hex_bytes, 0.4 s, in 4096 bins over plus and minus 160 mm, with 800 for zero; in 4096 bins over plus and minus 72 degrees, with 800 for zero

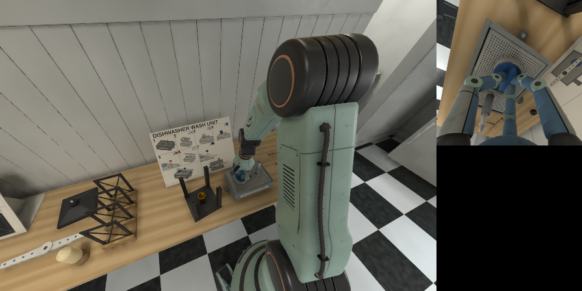R 114 622 413, -1 100 1, -37 -2 93, 3, tips 0 -13 145, 5 6 145, -5 6 143. Base. Camera 724, 0 71 70, 100 0 0

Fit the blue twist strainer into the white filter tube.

7DE8008068027F7D10C58800800800800800800800800800800800800
